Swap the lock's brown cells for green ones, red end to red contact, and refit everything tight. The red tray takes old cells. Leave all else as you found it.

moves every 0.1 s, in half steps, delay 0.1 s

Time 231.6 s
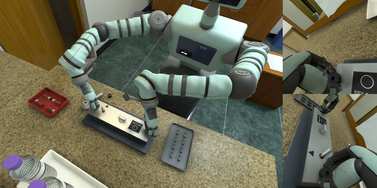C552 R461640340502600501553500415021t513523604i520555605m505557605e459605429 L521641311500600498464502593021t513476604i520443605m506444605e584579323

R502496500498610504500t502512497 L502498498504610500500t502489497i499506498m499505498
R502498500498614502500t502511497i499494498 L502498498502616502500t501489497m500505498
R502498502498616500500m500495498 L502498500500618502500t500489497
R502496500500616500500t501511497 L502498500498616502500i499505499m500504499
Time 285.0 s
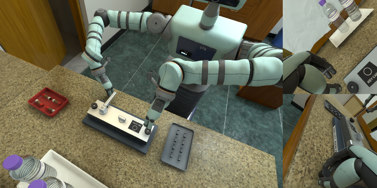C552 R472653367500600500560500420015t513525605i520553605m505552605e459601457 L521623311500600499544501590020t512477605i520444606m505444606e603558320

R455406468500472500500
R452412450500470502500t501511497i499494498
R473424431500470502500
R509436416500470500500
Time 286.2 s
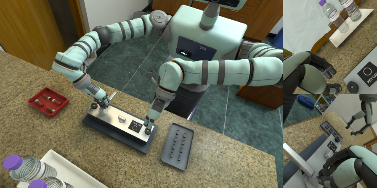C552 R471630335500600500590500456014t513526605i520553605m505552605e464600412 L521623311500600499544501590020t512477605i520444606m505444606e603558320

hold
R502506498
R502514498
R502516498
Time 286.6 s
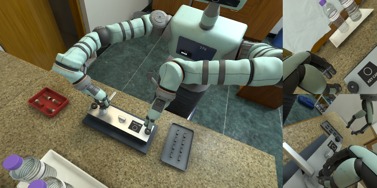C552 R472632334500600500590500457014t513526605i520553605m505552605e464601411 L521623311500600499544501590020t512477605i520444606m505444606e603558320

R502514500
hold
R504500502
hold
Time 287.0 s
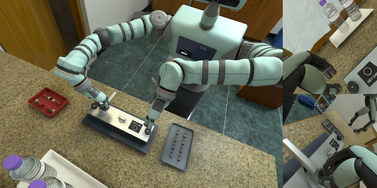C552 R471634334500600500590500457014t513526605i520553605m505551605e464603411 L521623311500600499544501590020t512477605i520444606m505444606e603558320

hold
Rt500506499i500497499m500497499
Rt500501500i500499500m500500501
Rt500499500i500501500m500501500
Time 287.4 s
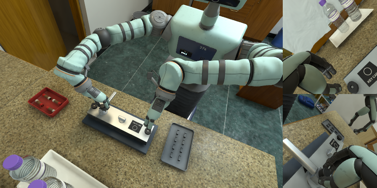C552 R472634334500600500590500457015t513525605i520553605m505551605e464603411 L521623311500600499544501590020t512477605i520444606m505444606e603558320

Rt500499500i500502500m500502500
Rt500498500i500503500m500503500
Rt500498500i500503500m500503500
Rt500495499i500506500m500507499
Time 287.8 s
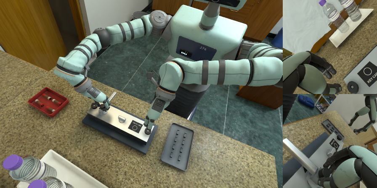C552 R471635334500600500590500457020t513523605i520556605m505554606e464603411 L521623311500600499544501590020t512477605i520444606m505444606e603558320

Ri500504500
hold
hold
R502492502
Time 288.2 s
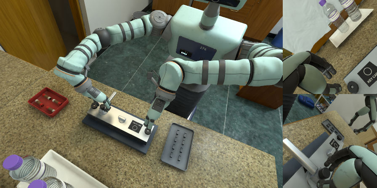C552 R472635334500600500590500457029t513519604i520560605m505560605e464603411 L521623311500600499544501590020t512477605i520444606m505444606e603558320

R504484502
R508480500
R514478497
R520484491
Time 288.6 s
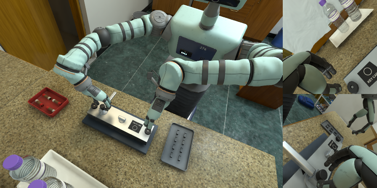C552 R472632334500600500590500456029t513518604i520560605m505560605e464602411 L521623311500600499544501590020t512477605i520444606m505444606e603558320

R528492487
R524496489e509496484
R514498495
hold
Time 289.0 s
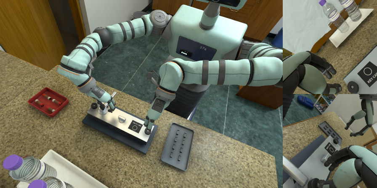C552 R477631331500600500590500457029t513518604i520560605m505560605e465601409 L521623311500600499544501590020t512477605i520444606m505444606e603558320

hold
hold
R500498502
R500502504
R502504504
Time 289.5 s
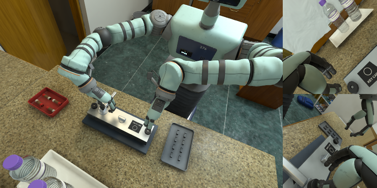C552 R477631331500600500590500457029t513518604i520560605m505560605e465601409 L521623311500600499544501590020t512477605i520444606m505444606e603558320

R504508502
R504510500t500500501
R502514500
R502516500t501501501
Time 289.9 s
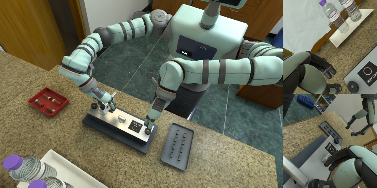C552 R477631331499600500590500457030t512518604i520560605m505560605e465601409 L521623311500600499544501590020t512477605i520444606m505444606e603558320

R502520500
R504520498
R506520498
R504520498t502503500
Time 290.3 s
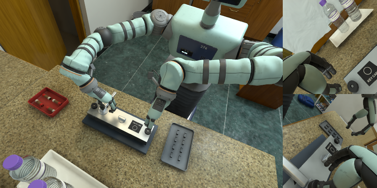C552 R477632331498600500590502456032t511516605i520560605m505560605e466601409 L521623311500600499544501590020t512477605i520444606m505444606e603558320

Rt502505500
R496520502t502506500
R492520506t502507500
R490520506t502507500
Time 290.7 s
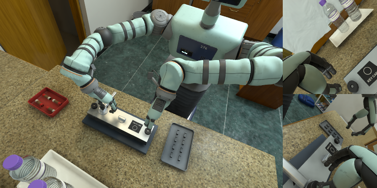C552 R477632331498600500590502457032t512515605i520560605m505560605e466601409 L521623311500600499544501590020t512477605i520444606m505444606e603558320

R492520504
R500518502t503504500
R504516500t502502500
R504510498
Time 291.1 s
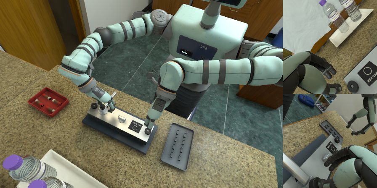C552 R476632332498600500590502456027t512520604i520560605m505560605e465601409 L521623311500600499544501590020t512477605i520444606m505444606e603558320

R504504500t502502501
R500496504t502502501
R494490508
R485492513t501500500
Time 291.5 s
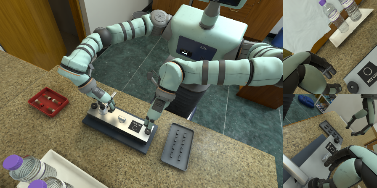C552 R476631331499600501590501457027t513521605i520560605m505560605e465601409 L521623311500600499544500590020t512477605i520444606m505444606e603558320

R479496519t499498499
R483506515
R492514508
R500518502t499498500
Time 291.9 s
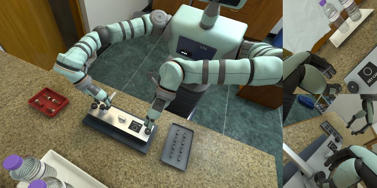C552 R472632334500600500590500457028t514520604i520560605m505560605e464601412 L521623311500600499544501590020t512477605i520444606m505444606e603558320

R502516500
R504508502
R504500502
hold
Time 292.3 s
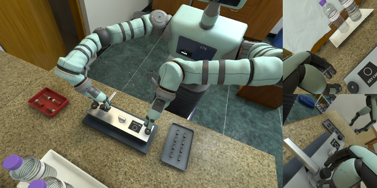C552 R471635334500600500590500457029t513518604i520560605m505560605e464603412 L521623311500600499544501590020t512477605i520444606m505444606e603558320

hold
Rt500502500i500498500m500498500
Rt500505500i500495500m500496500
Rm500496500
Rt500504500i500495500m500496500
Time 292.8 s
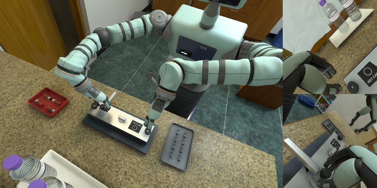C552 R471635334500600500590500457024t513521604i520557605m505558605e464603412 L521623311500600499544501590020t512477605i520444606m505444606e603558320

Rt500504500i500495500m500496500
Ri500495500m500496500
Rt499504500i499500500m500496500
Rt500501500i499498500m500499500
Rt500505499i499497499m500499499
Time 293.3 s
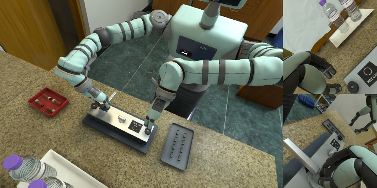C552 R472635334500600500590500457017t513525605i520554606m505554605e464603412 L521623311500600499544501590020t512477605i520444606m505444606e603558320

Rt500503499
hold
R502494500
R502492500
R502490502
R502490502t500503499
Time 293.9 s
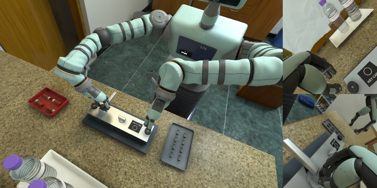C552 R471635334500600500590500457016t513525604i520554606m505554605e464603412 L521623311500600499544501590020t512477605i520444606m505444606e603558320

Rt500504499
Rt500504499i499495499m500498500
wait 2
Rt500502499i500498499m500499499
Rt500501500i500501500m500501500
Rt500499500
Rt500498500i500502500m500502500
Rt500497500i500502500m500503500
Rt500497500i500503500m500503500
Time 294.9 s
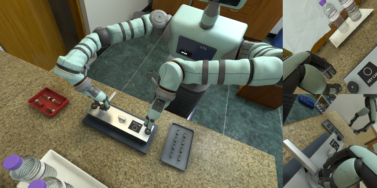C552 R471634334500600500590500457019t513524604i520555606m505555605e464602412 L521623311500600499544501590020t512477605i520444606m505444606e603558320

Rt500495500i500505500m500504500
hold
hold
Rm500501500
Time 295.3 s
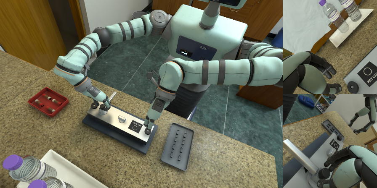C552 R471634334500600500590500457028t513520604i520560606m505559605e464602412 L521623311500600499544501590020t512477605i520444606m505444606e603558320

R504484502
R504462502
R491446516t500494500i500505499m500505500
R473438539t500491500i500507499m500508500
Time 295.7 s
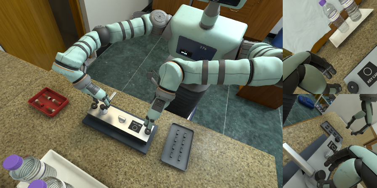C552 R471629335500600500590500457029t513519604i520561606m505560605e464600412 L521623311500600499544501590020t512477605i520444606m505444606e603558320

R456440558
R447448570t500496500i500504500
R452460564
R464470549
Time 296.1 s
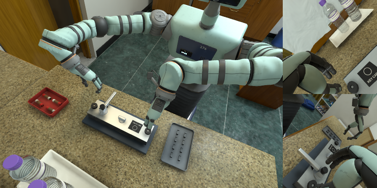C552 R461617348500600500590500456044t512511604i520568605m505568605e461593421 L521623311500600499544501590020t512477605i520444606m505444606e603558320

R481480529
R496490512
hold
hold
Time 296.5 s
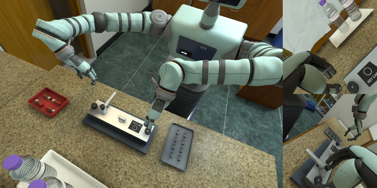C552 R456614353500600500590500456045t512511604i520568605m505568605e459591425 L521623311500600499544501590020t512477605i520444606m505444606e603558320

hold
hold
hold
hold
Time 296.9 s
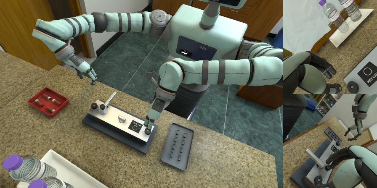C552 R456614353500600500590500457045t512511604i520568605m505568605e459591425 L521623311500600499544501590020t512477605i520444606m505444606e603558320

hold
hold
